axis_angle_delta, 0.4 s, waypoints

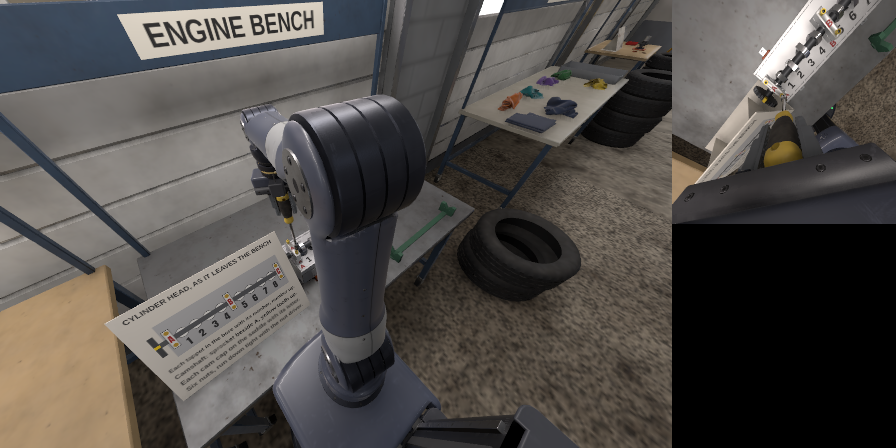R 421 -78 354, -6 -1 -100, -54 -84 4, 33. Base. Head -40 48. Camera 1 102 778, 51 -43 -74, -65 -76 0

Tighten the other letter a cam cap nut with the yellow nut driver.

position: 0.4 -0.1 0.3; rotation: -0.03 0.02 1.00 51.8; gripper: 0.0
base: 0.0 0.0 0.0
head: 0.2 0.0
